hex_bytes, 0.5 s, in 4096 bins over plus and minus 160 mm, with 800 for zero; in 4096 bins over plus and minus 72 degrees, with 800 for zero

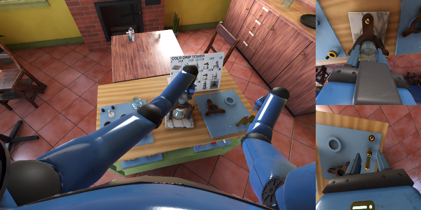R 627 740 428, 22 97 13, 52 0 -86, 45. L 153 691 495, -1 100 0, 99 1 -16, 50. Base. Head 3 57. Camera 917, 0 84 54, 100 0 0

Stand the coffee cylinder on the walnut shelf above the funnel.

80080080080080080085480580289280080080085E800800800800800
